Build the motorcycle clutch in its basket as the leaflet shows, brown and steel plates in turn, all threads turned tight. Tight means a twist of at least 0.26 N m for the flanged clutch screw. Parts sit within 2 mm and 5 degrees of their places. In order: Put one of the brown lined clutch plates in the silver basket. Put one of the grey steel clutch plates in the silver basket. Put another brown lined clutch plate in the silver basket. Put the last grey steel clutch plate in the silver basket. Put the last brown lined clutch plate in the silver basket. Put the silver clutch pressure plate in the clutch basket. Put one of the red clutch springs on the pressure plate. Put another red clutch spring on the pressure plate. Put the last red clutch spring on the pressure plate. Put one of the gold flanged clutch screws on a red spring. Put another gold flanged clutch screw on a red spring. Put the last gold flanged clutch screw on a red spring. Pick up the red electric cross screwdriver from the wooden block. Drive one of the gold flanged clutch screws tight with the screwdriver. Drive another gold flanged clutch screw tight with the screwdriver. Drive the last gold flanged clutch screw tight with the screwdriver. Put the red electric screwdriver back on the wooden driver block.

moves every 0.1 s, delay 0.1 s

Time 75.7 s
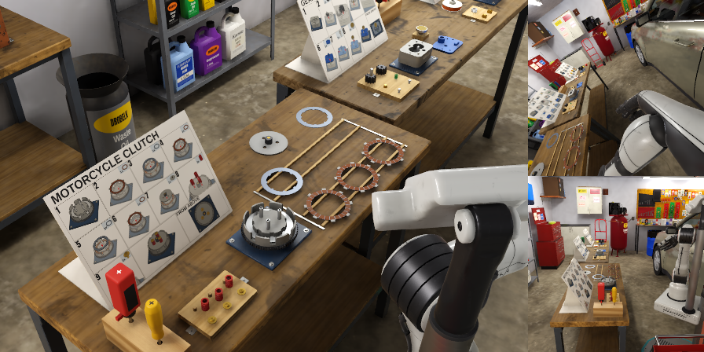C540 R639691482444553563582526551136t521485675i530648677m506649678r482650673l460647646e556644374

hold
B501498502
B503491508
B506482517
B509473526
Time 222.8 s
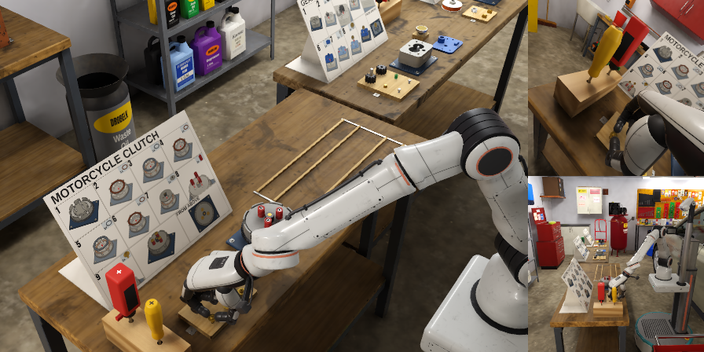C540 R474765451500600500408500539001t524549655i526580657m509562593r486559584l470558576e598650457

R515474528
R520479539
R522481544501500500500
R522482544
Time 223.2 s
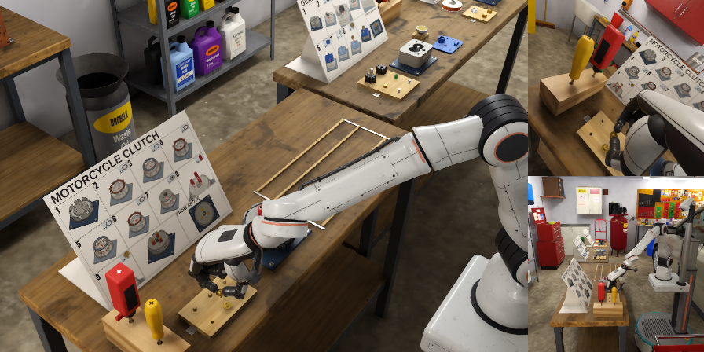C540 R479754462499600500408499539001t524549655i526580657m509562593r486559584l470558576e607645461

R522482544501500500500
R522483545
R522483547501501500500
R520484547502501500500
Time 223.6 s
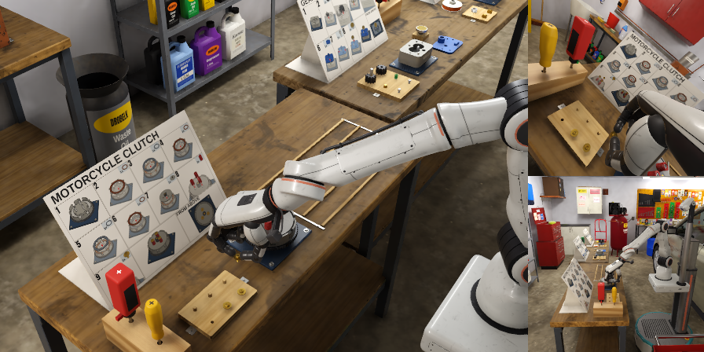C540 R488746481499600501408498539001t524549655i526580657m509562593r486559584l470558576e618641466

R518486547
R517488549
R514490550501500500500
R512493549
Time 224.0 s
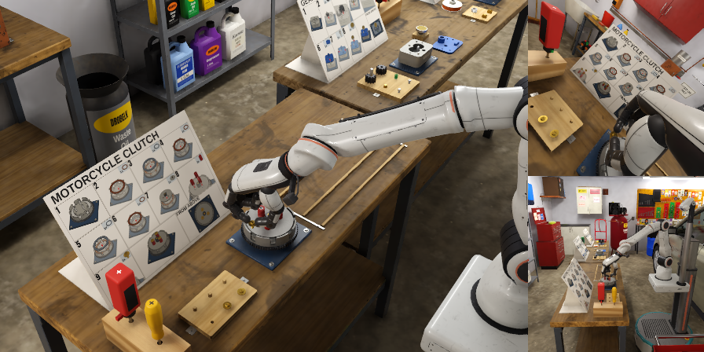C540 R496741502498600502408497539001t524549655i526580657m509562593r486559584l470558576e624640469

R510499546502500500500
R508506535
R504514518
R502513506
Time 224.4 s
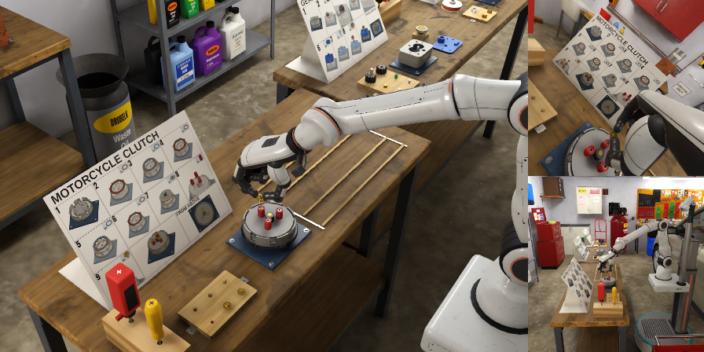C540 R500740521498600503408497539001t524549655i526580657m509562593r486559584l470558576e624640473

R501507501
hold
hold
hold
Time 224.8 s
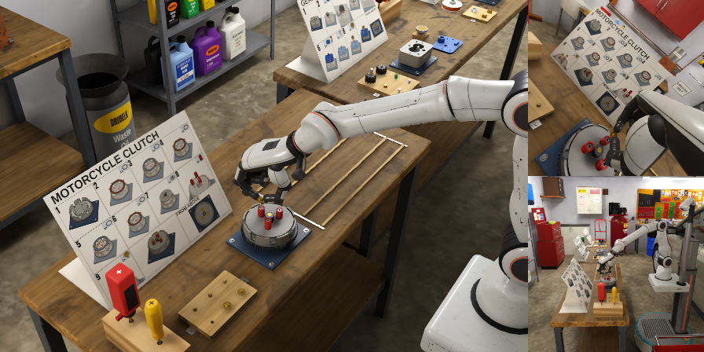C540 R500744523498600504408497539001t524549655i526580657m509562593r486559584l470558576e622640474

hold
R502501499499500500500
R502503498498500499500
R502504499498500499500
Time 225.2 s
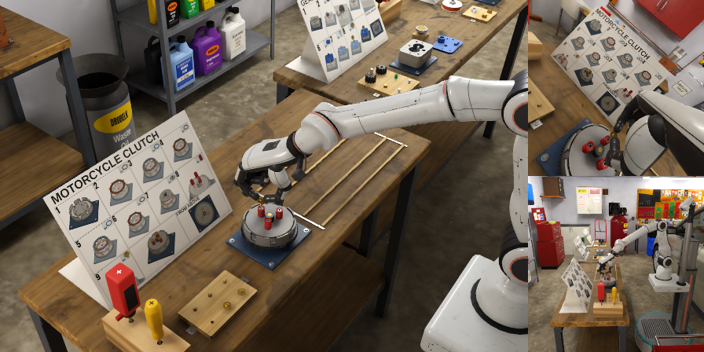C540 R500745522498600503408497539001t524549655i526580657m509562593r486559584l470558576e622640474

R501504500
R501503501499500500500
R501503501
R501503501
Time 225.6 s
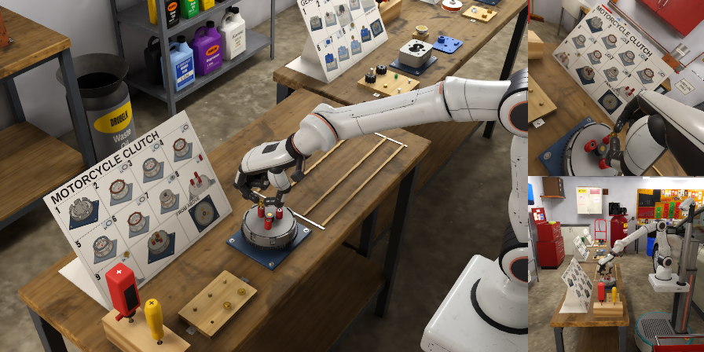C540 R500747522499600501408499539001t524549655i526580657m509562593r486559584l470558576e621641474

R501503500
hold
hold
hold
R501501500
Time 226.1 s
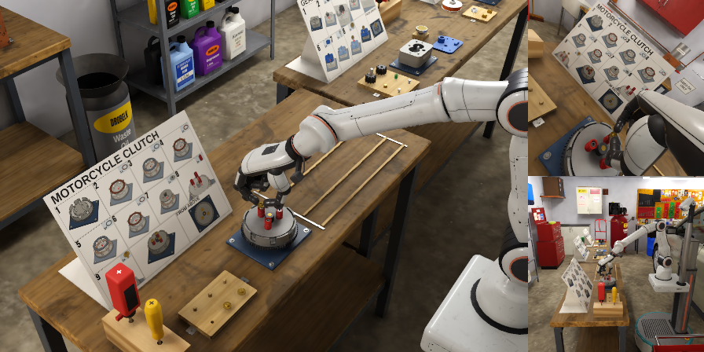C540 R500748522499600501408499539001t524549655i526580657m509562593r486559584l470558576e620641475

R501503500
Rt501504498r499501499
R502500500
hold
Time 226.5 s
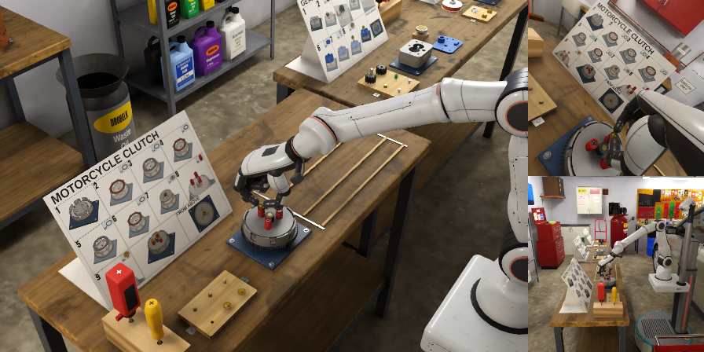C540 R500749522499600501408499539001t524549655i526580657m509562593r486560583l469558576e620641475

hold
Rt501502499i500498499
R501500500t499500500i500499500
Rt500499500i500501500
Rt500498500i500502500
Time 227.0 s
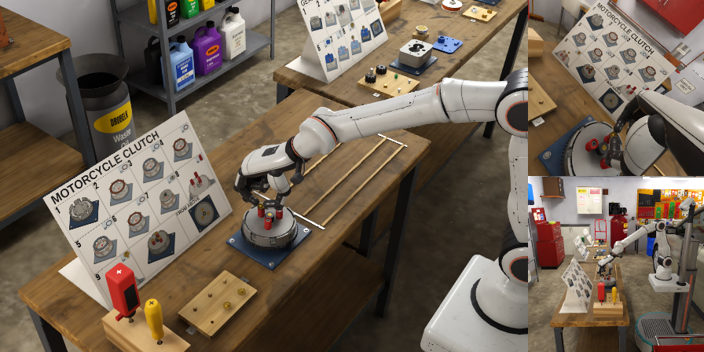C540 R500749522499600501408499539001t524549655i526580657m509562593r485560583l469558576e620641475

Rt500497500i500503500
Rt500496500i499504500
Rt500492500i499510500m500499505r500499503l500499502
Rt500494500i499509500m500499508r500501505l501498506
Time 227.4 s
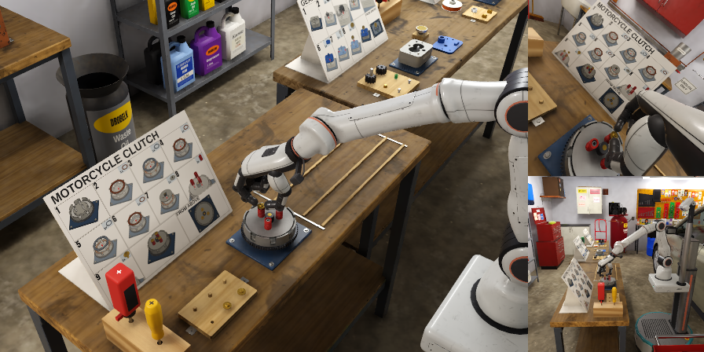C540 R500749522499600501408499539007t524545655i525584657m509562593r485560583l469558576e620641475

Rt500497500m500500509r500501505
Rm500500507r500501504l501499506
Rr500500503l500500503
Rr500499502l500500503
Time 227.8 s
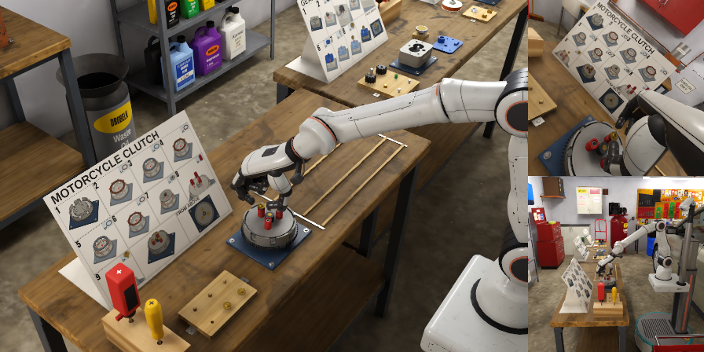C540 R500749522499600501408499539015t524540655i525592657m509561604r486560590l470555583e620641475

Rr500499502
Rm500501501
R502498500r500499501
R502489499r500499501
R501479498r500499501
R498474486r500499501
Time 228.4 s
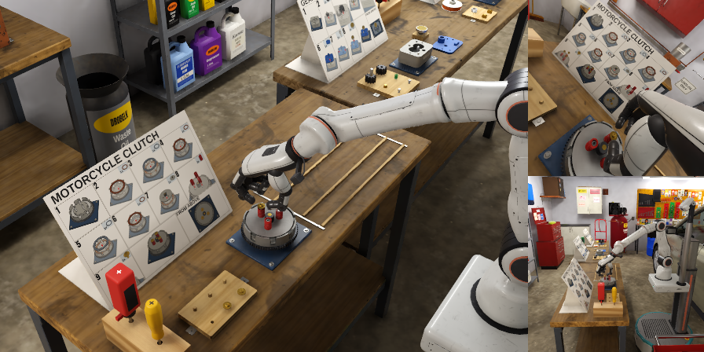C540 R500748522499600501408499539015t524541655i525592657m509562605r486559592l469555585e621641475

R496477472r500499501
R494487459
R493499452
R491507448
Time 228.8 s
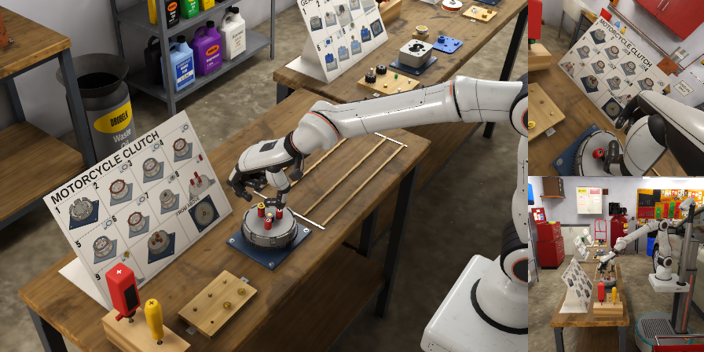C540 R498739511499600501408498539015t524541655i525592657m509562605r486558594l469556585e625640471

R490509449499500500500
R490511450
R489513451
R487517452499499499500
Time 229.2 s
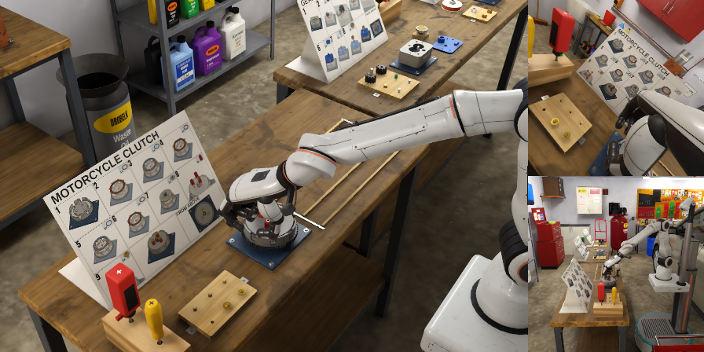C540 R494743489499600502408499539015t524541655i525592657m509562605r486557594l469556585e623640467

R486519455
R486523460498500500500
R487524466
R490523477
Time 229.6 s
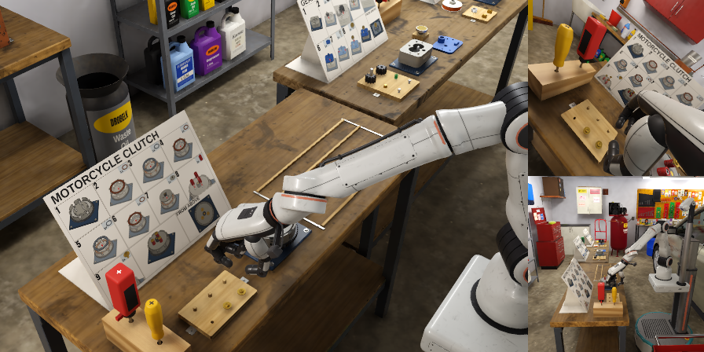C540 R488750471501600501408500539015t524541655i525592657m509562605r486557594l469556585e614642464

R493518489
R497511496
hold
hold
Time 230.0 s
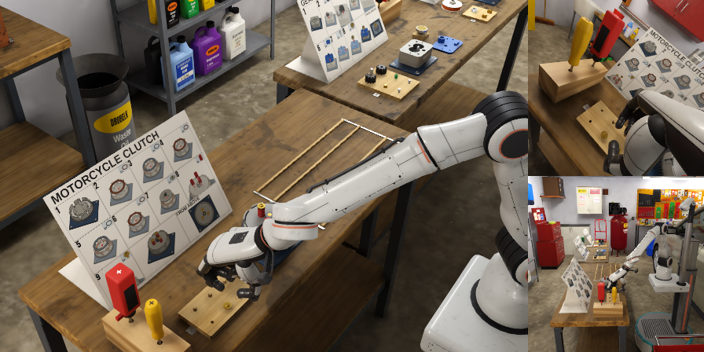C540 R484760462501600500408500539015t524541655i525592657m509562605r486557594l469556585e607645462

hold
hold
R497507498
R494515495
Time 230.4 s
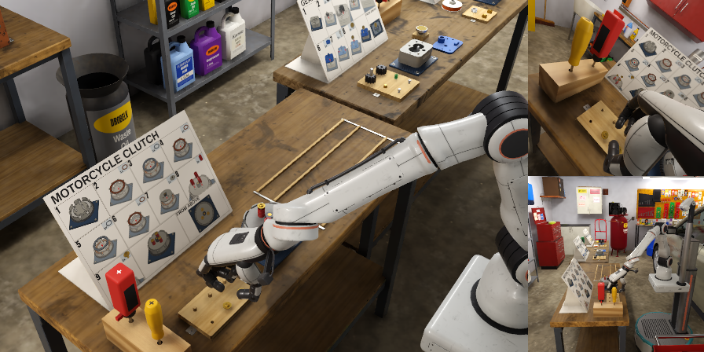C540 R484760462500600500408500539015t524541655i525592657m509562605r486557594l469556585e608645462

R495519495
R498515498
R500508499
R501502500
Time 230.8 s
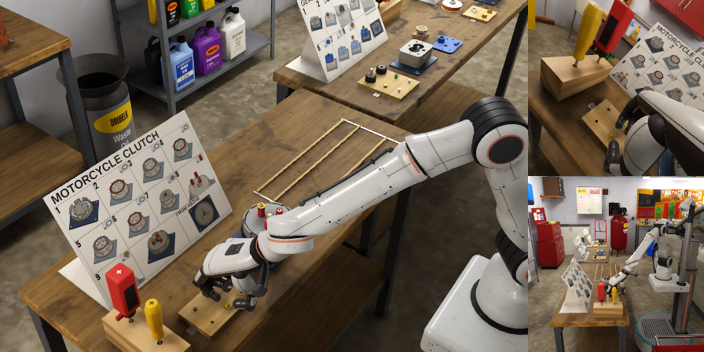C540 R482767461500600500408500539015t524541655i525592657m509562605r486557594l469556585e602647461

hold
hold
Rt500505500i500494500
hold
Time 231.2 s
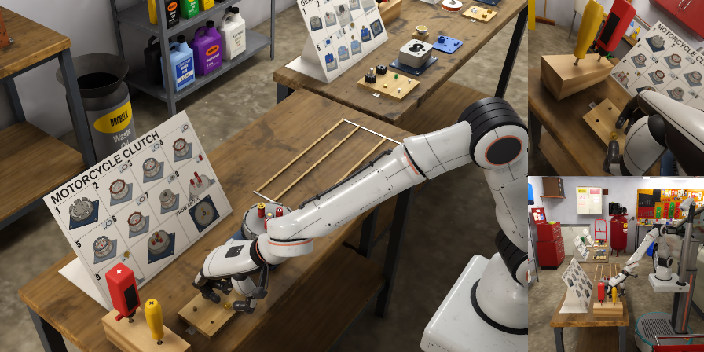C540 R481768461500600500408500539015t524541655i525592657m509562605r486557594l469556585e602648461

Ri500494499
Rt500502500i501494499
Rt500502500i501494500
Rt500502500
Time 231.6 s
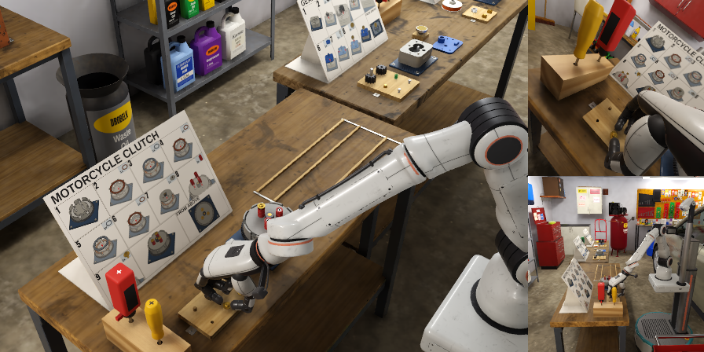C540 R481768461500600500408500539006t524546655i525584657m509562605r486557594l469556585e602648461

Rt500503500i500495500
Rt500504500i500494500
Rt500501499i500498499m500500499l501500499
Rt501503498i501497497m500500496r500500496l501501496
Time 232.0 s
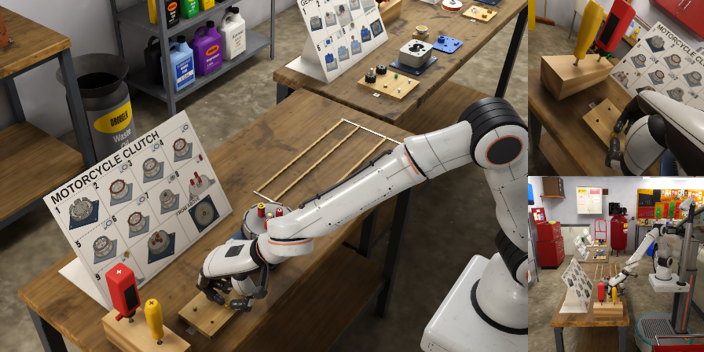C540 R481768461500600500408500539002t524548655i526580658m509562605r486557594l469556585e602648461

Rm500499495
Rt501505498i501496498m500500495r500500496l501500496
Rm500500495r500500496l500501497
Rm500500496r500500496l500501497
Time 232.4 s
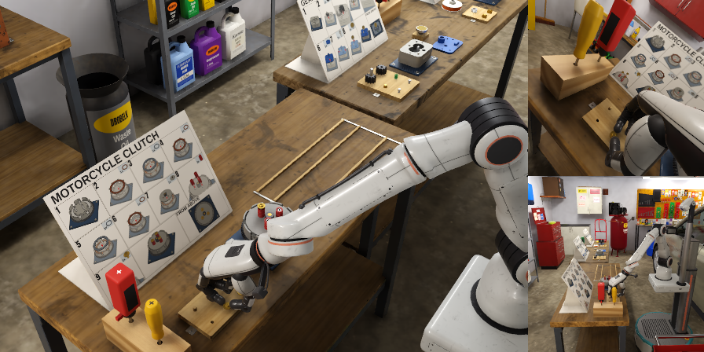C540 R481768461500600500408500539001t524548654i526580656m509562600r486557589l470556580e602648461

Rm500500496r500501496l500501497
R501499500m500501496r500501497l500501497
R501497500
R501494500r500502498
